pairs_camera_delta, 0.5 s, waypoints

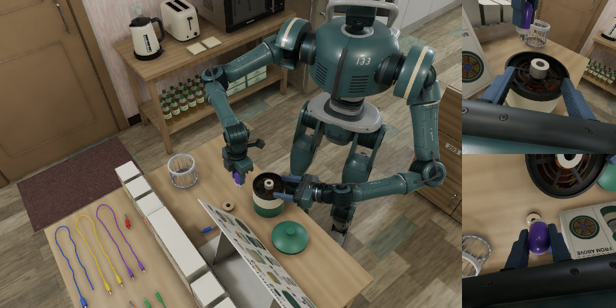R 26 82 1241, 6 68 74, 59 57 -57, 28. L 174 114 1251, -86 -10 50, 43 -68 59, 71. Base. Camera 1944, -6 -68 -73

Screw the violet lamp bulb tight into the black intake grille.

R: position x=+47 y=-24 z=-24 rotation rx=-2.3 ry=-26.5 rz=-28.7 grip=-2 | L: position x=+2 y=+4 z=+4 rotation rx=+0.0 ry=+0.6 rz=-0.6 grip=+1 | base forward=+0 left=+0 turn_left=+0.0
